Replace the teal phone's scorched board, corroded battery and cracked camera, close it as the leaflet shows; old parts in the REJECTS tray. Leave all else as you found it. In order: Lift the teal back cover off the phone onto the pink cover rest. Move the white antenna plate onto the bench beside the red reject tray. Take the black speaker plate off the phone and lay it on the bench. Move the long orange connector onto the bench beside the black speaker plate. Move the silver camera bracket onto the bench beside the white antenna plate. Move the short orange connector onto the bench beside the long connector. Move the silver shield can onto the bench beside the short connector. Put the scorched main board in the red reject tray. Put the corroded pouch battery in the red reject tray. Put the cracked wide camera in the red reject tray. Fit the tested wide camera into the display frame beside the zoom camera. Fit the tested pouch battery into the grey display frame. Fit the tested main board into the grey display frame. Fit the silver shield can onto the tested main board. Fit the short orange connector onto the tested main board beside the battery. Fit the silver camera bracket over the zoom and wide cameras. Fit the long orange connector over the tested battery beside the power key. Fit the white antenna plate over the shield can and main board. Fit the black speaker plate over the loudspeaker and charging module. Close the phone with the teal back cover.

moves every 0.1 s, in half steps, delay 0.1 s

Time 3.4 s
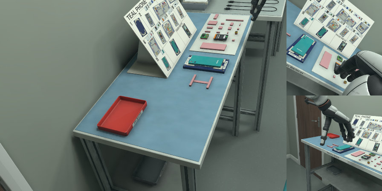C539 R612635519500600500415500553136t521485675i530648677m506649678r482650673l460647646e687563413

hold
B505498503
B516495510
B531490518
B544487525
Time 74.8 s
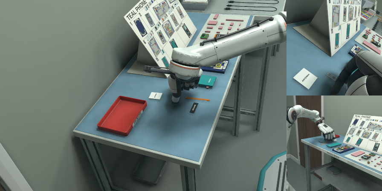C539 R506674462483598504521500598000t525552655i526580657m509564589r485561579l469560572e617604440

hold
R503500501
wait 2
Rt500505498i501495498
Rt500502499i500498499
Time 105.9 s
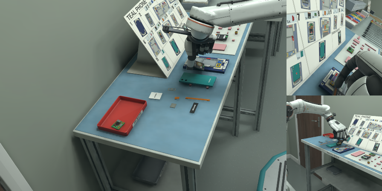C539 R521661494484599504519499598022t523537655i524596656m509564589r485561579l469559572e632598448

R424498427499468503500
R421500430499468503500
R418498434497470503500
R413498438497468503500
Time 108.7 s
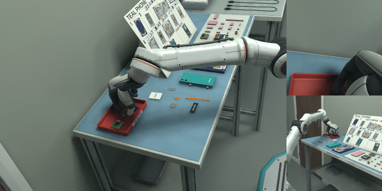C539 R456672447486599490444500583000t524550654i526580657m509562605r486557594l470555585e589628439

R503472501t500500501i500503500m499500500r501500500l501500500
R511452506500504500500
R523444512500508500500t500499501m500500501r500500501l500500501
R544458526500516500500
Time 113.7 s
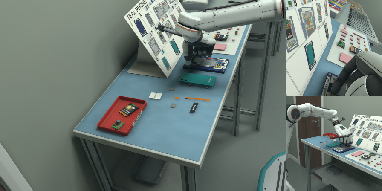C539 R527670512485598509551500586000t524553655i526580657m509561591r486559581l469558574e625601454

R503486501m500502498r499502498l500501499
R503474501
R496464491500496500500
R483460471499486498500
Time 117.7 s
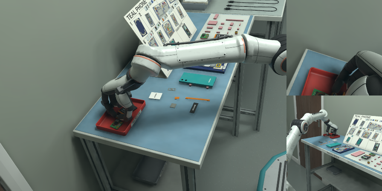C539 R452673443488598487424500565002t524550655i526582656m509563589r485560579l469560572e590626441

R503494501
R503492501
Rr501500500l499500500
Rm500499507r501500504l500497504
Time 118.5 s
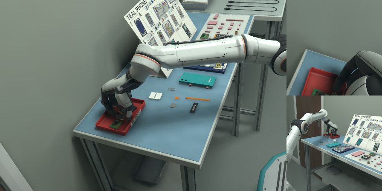C539 R452672443489598487424500565003t524549655i525584657m509563598r487557587l468557578e590626441

R508462503r499500503l502498504
R517446510500504500500i500499500m500500503r500500503l501499504
R533446520500508500500i500499500m500500503r500500503
R551466530499512498500r500500502l500500502
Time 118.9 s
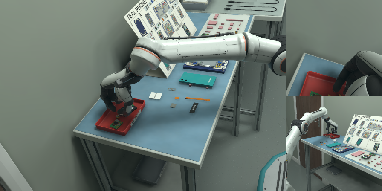C539 R454663444488598487425500567003t524549655i525584657m509563602r486557592l470555583e592624442

R565488539499516498500m500499502
R577496545500518500500m500499502
R586496551500520500500
R592496555502522499500
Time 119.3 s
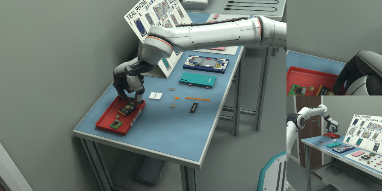C539 R469661453486598488434500575002t524549655i525584657m509562605r486557594l470555584e609609444

R592498555501524497500
R594498554501524497500
R595496556501524497500
R590496559502522495500
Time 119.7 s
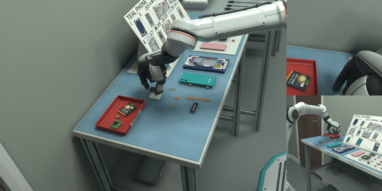C539 R489661465483598490448500586002t524549655i525584657m509562605r486557594l470555584e626600446

R587498562502524495500
R581498569501524497500
R581498573501524497500
R577498575500524496500
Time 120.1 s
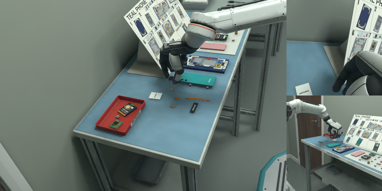C539 R507661479482598493464500593002t524549655i525584657m509562605r486557594l470555584e639596448

R576498573500524496500
R575498574501524497500
R577498575501524497500
R578498577501524497500
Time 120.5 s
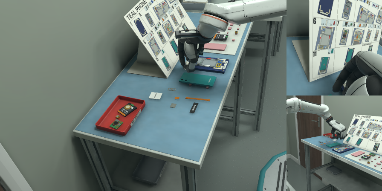C539 R523661495482598496481501598002t524549655i525584657m509562605r486557594l470555584e649594448

R575498576503522497500
R575498576503524497500
R575498574501524497500
R575498576501524497500
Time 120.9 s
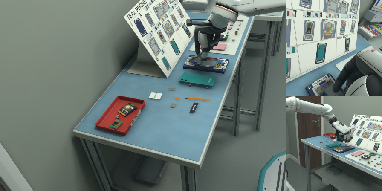C539 R540661512482598499499501600002t524549655i525584657m509562605r486557594l470555584e656594448

R575496574502524499500
R577498575501524497500
R575496576503524497500
R575498576503524497500
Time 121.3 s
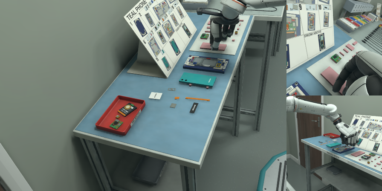C539 R556661528482598502516501599002t524549655i525584657m509562605r486557594l470555584e659594446

R575500574502524499500
R575498576502524499500
R574498577503524497500
R573498575503524497500
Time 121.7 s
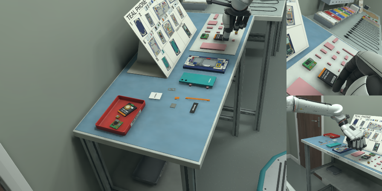C539 R573661545483598505533501594002t524549655i525584657m509562605r486557594l470555584e659594446

R572498573501524497500
R567504567501522497500
R556516558504518498500
R537526538504512498500
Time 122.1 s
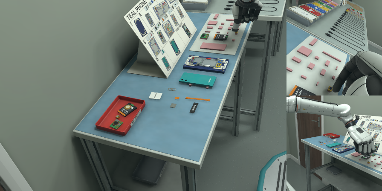C539 R588662560484598507548501588002t524549655i525584657m509562605r486557594l470555584e657594449

R514530516501506497500
R502522504
hold
hold
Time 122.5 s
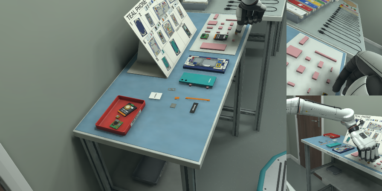C539 R591667563485599508551501586002t524549655i525584657m509562605r486557594l470555584e656594450

hold
hold
hold
R497500499
hold
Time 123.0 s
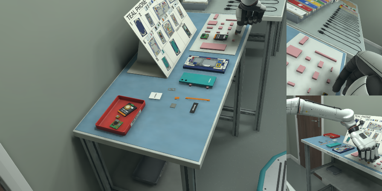C539 R591667563485599509551500586002t524549655i525584657m509562605r486557594l470555584e656594450

hold
R500500500
R492502506
R483506510
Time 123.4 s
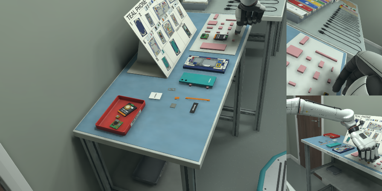C539 R590667564485599509551500586002t524549655i525584657m509562605r486557594l470555584e655594451

R483514510
R488516508
R495510502501502502500
hold
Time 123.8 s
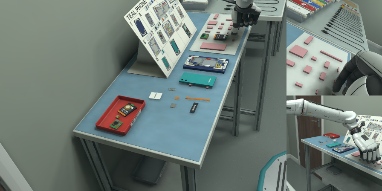C539 R587671565485599509552500585002t524549655i525584657m509562605r486557594l470555584e652594454

R502498499
hold
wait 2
Rt500505500i501495500
hold
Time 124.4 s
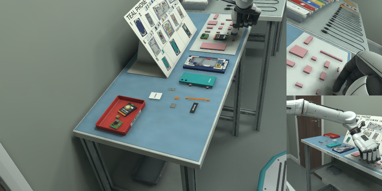C539 R587670565485598509552500585001t524550655i525583657m509562605r486557594l470555584e652594453

Rt500505500i501495500
Rt500504500i500495500
Rt500501498i500497498
Rt501503497i501495497m500500496r500500496l501501497
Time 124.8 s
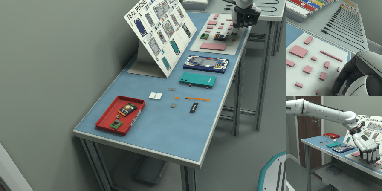C539 R587670565485598509552500585000t524553656i526580658m509562605r486557594l470555584e652594453

Rt501504496i501495496l501501496
Rt501506497m500500495r500500496
Rm500500495r500500496l501501496
Rt501506498r500500496
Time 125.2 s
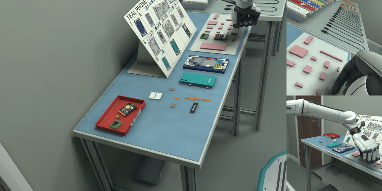C539 R587670565485598509552500585000t524552655i526579657m509562599r486557589l470556580e652594453

Rm500500496r500501496l501501497
Rm500500496r500501496l500501497
hold
R500492500i501495498m500500496r500501496l500501497
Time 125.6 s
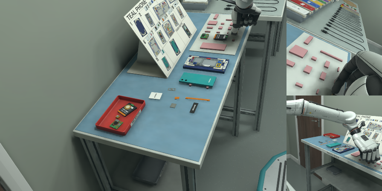C539 R587670565485598509552500585000t524552655i526579657m509562594r486558584l470558576e652594453

R500480500m500500496r500501496l500501497
R495464494
R484452483m500501497r499502498l500501498
R463456466
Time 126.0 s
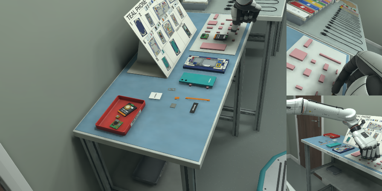C539 R585663564485598509552500585000t524552655i526580657m509562590r486559580l469559573e653594453

R441478445
R424496433
R420502428
R420502428
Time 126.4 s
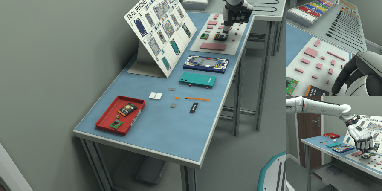C539 R570660550485598510552499585000t524552655i526580657m509563589r486560580l469559572e650595453

R423502429
R421502430498498501500
R420500428
R423500429
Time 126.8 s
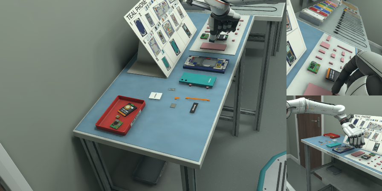C539 R553661535485598510552499585000t524552655i526580657m509563589r486560580l469559572e643596454

R422502428
R423502431
R421502430
R430508437
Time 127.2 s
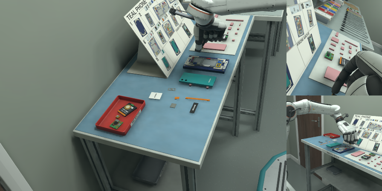C539 R536661520486598510552499585000t524552655i526580657m509563589r486560580l469559572e631599454

R443520446
R463528466
R485530487
R500522500
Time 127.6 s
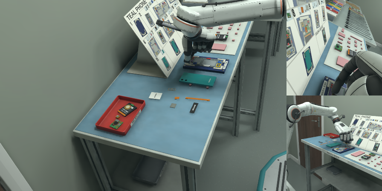C539 R527666511486599509552499585000t524552655i526580657m509563589r486560580l469559572e624601454

R503510503
hold
hold
hold
hold
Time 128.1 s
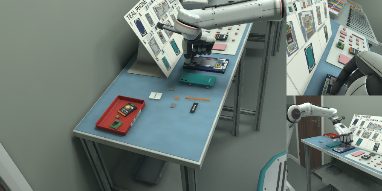C539 R527668512485598509552500586000t524552655i526580657m509563589r486560580l469559572e624601454

R504498500
hold
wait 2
R503504501500496500500
R503508501500494500500
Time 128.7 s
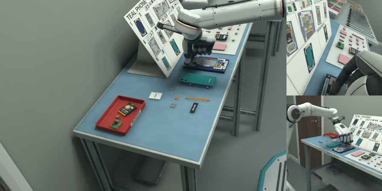C539 R527668512485598509551500586000t524552655i526580657m509563589r486560580l469559572e625601454

R504508500500496500500
R504504500
R504502498
R503502497
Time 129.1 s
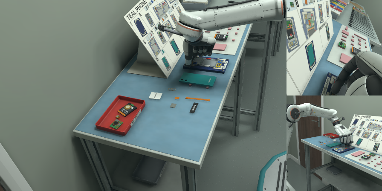C539 R527670512485599508549500587000t524552655i526580657m509563589r486560580l469559572e626601453

R502500499
R500500504
hold
R502500504
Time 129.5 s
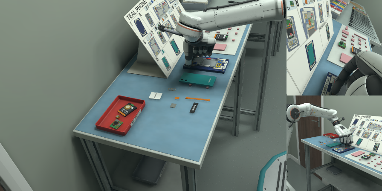C539 R527670512485599508549500587000t524553655i526580657m509563589r486560580l469559572e625601454

R503500501
hold
R502498499
hold
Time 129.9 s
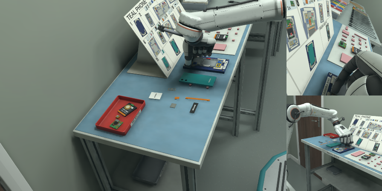C539 R527670512485599508549500587000t524552655i526579657m509563589r486560580l469559572e625601454

hold
hold
Rt500503499i500497499
Rt500501500i500499500
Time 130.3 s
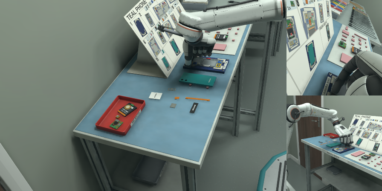C539 R527670512485599508549500587000t524552655i526580657m509563589r486560580l469559572e625601454

Rt500499500i500501500
Rt500498500i500502500
Rt500497500i500503500
Ri499504500m500499505r500498503l500499502
